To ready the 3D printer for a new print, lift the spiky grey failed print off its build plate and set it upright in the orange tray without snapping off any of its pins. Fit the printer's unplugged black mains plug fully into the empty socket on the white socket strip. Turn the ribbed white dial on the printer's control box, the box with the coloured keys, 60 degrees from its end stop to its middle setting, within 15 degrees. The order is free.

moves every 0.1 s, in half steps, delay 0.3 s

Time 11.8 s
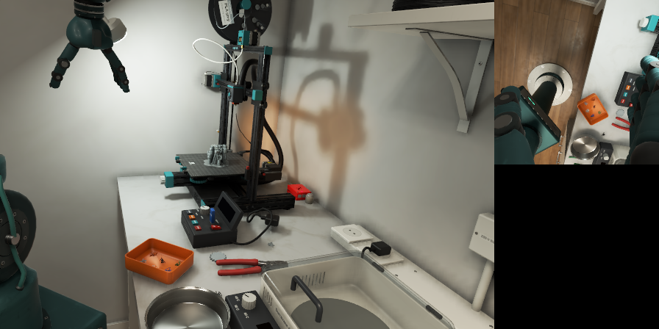C518 R408525467488597520581498558126t500424645i535574647m512574647r488574647l465574647

hold
Ri500503499l500503499
Ri500511495l500511495
Ri500517491l500517491
Ri500519489l500519489
Ri500514491l500514491
Ri500512491l500512491
Ri500509493l500509493
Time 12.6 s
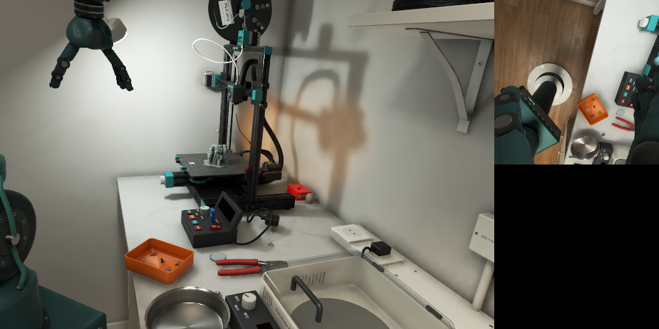C518 R408525467488597520581498558126t500424645i535591638m512574647r488574647l465591638

hold
Ri500504497l500504497
R502510499502502500500t500504500m500496500r500496500
R507528496506506501500t500507500m500493500r500493500
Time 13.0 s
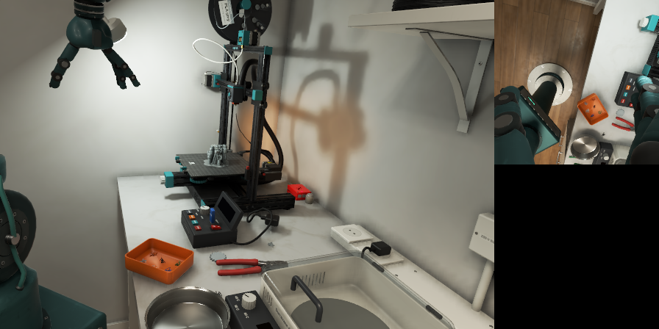C518 R408525467488597520581498558126t500424644i535601630m512574647r488574647l465601630

R519544498510514502500t500510500m500490500r500490500
R531556507512522503500t500511500m500490500r500490500
R544562523514526501500t500510499m500490499r500490499
R553560535516530502500t500508499m500489499r500489499
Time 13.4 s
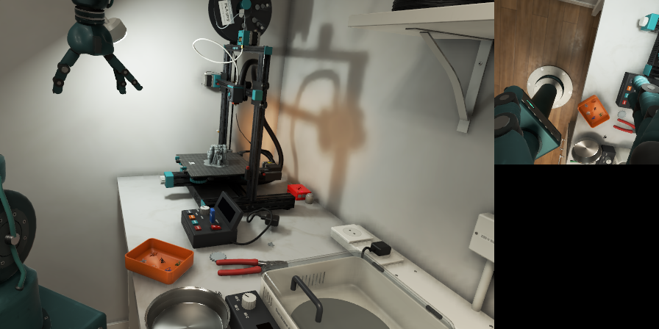C518 R411532467489596526585496552115t500431645i535603629m512565647r488565647l465603629

R561554546516532502500t500506500m500489500r500489500
R564550552514534501500t500506499m500489500r500489500
R565544557514534501500t500507499m500494500r500494500
R567540562514534501500t500508499m500495500r500495500
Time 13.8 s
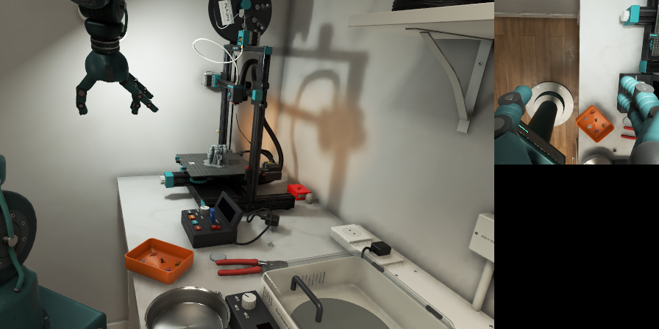C518 R423545476494592538595493531094t500440645i535603629m512552646r488552646l465603629

R567536563512532501500t500509500
R568534566512532501500t500503501i500499501m500495500r500495500l500499501
R568532568512534501500t500520500i500497503m500482499r500482499l500497503
R569532570513534499500t500501500i500500499m500499500r500499500l500500499
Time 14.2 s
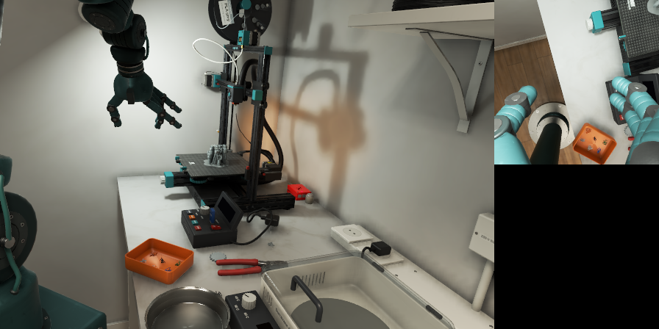C518 R438553489503589546600493506081t500447644i535603629m512546647r488546647l465603629

R569530572513532499500t500503499i500501499m500504500r500504500l500501499
R568528570512532501500t500498499m500508500r500509500
R567526572512532501500i500503497m500505500r500505500l500503497
R567524572512532501500
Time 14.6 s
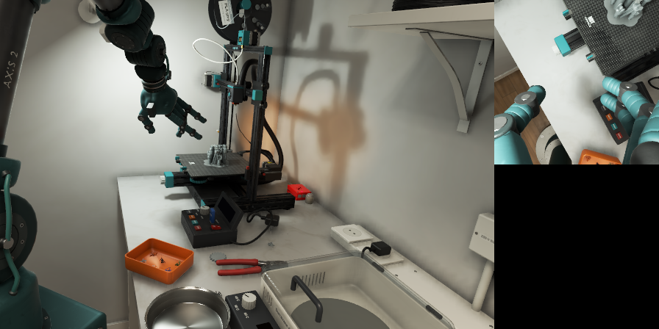C518 R453560505515584552598495481072t500452645i535600631m512542647r488542647l465600631

R564524569510532500500
R559520564510528500500i500503497l500503497
R546516550508522500500i500502498
R531512534506514499500
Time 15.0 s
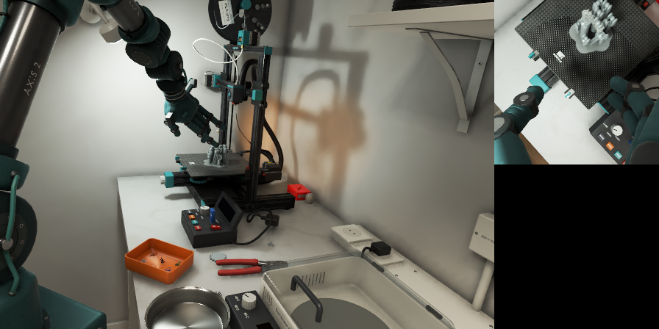C518 R467565520526581553591498458075t500452644i535600631m512545647r488545647l465600631

R516506518504508499500i500504497
R506502508
Ri500503497
Ri500501499
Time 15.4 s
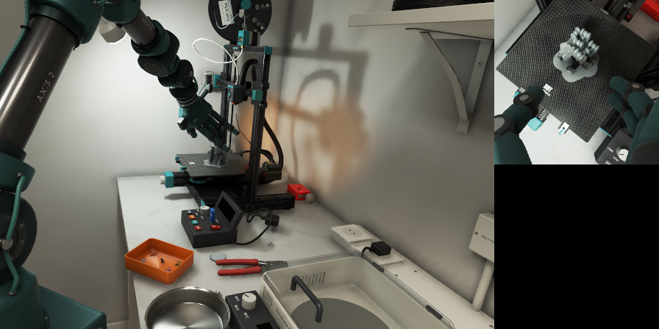C518 R473567526531579553587500450075t500453644i535600632m512545647r488545647l465600631

hold
R504506507498500500500
R512516519498500501500
R520528529495500503500
R528534540495500503500
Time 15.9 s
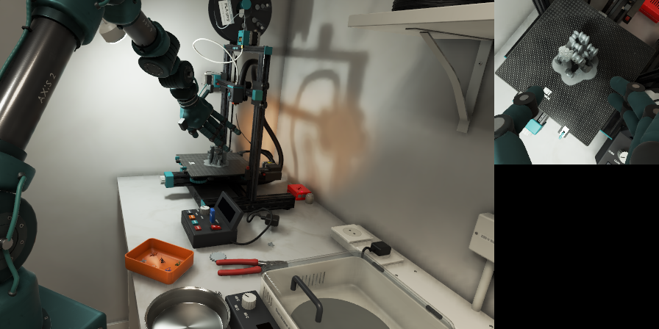C518 R474567526531579553586500450075t500453644i535603629m512545647r488545647l465600631

R527540541495500503500
R521538534l500502498
R515532524498500501500t500504500m500496500r500496500
R512528517t500505500m500495500r500495500
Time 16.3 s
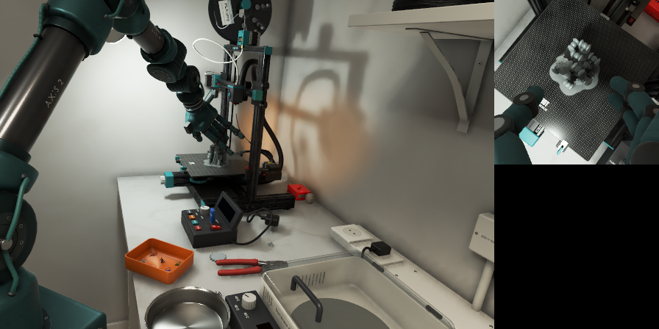C518 R479575535530581550586500449075t500453644i535603629m512545647r488545647l465600631

R507518512m500495500r500495500
Rt500505500m500495500r500495500l500503497
Rt500500501m500495500r500495500
Rt500499500m500499500r500495500
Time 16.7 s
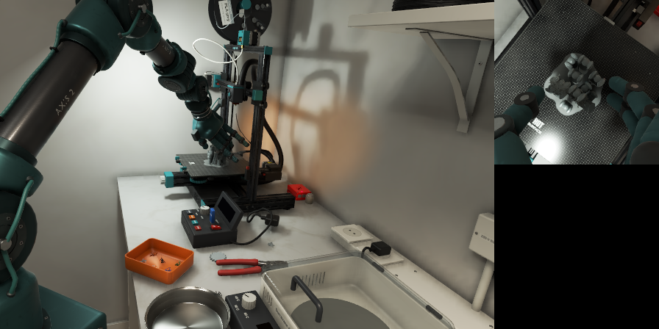C518 R481581539529582549586500449069t500455644i535603629m512542647r488542647l465599632

Rr500495500
Rm500501500r500495500
Rr500495500
Rr500495500
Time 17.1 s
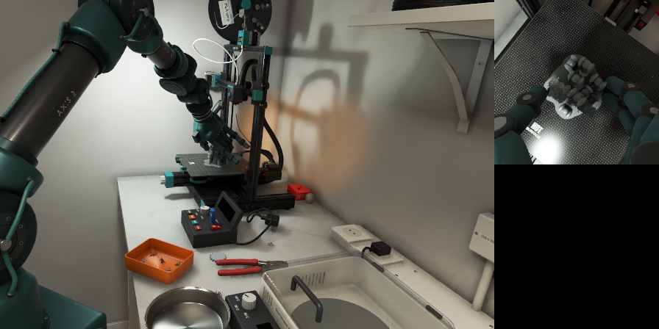C518 R481581539529582549586500449064t500455644i535603629m512540647r488536647l465599632

Rr500495500
Rt500501500m500499500r500499500
Rt500505500i500498502m500496500r500498500l500503498
Rt500510500i500494505m500493500r500495499l500499500
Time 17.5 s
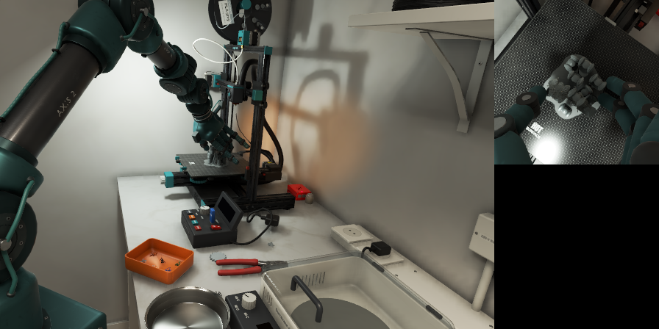C518 R481581539529582549586500449063t500455644i535603629m512540647r488532647l465599632

Rt500513499i500494505m500491499r500493498l500496503
Rt500511499i500494505r500492498l500494505
Rt500512498i500494505m500491498r500490498l500494505
Rt500511499i500494505m500491499r500490499l500493505
